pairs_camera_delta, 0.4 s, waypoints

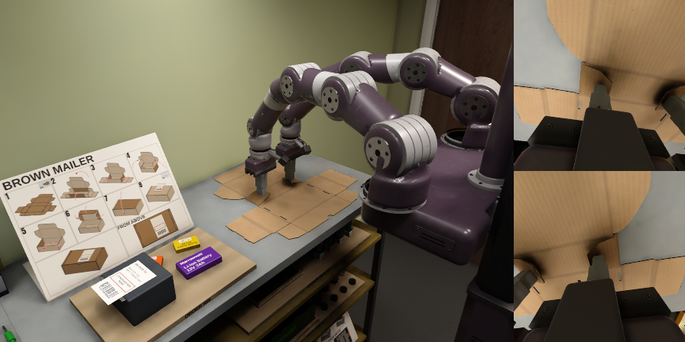R 115 17 1383, 3 89 46, 73 -34 59, 0. L 15 64 1296, 3 89 45, 72 -33 61, 0. Base. Camera 682, -3 -89 -46

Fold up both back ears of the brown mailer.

R: position x=+39 y=-38 z=-39 | L: position x=+13 y=-27 z=-61 | base forward=+0 left=+0 turn_left=+0.0
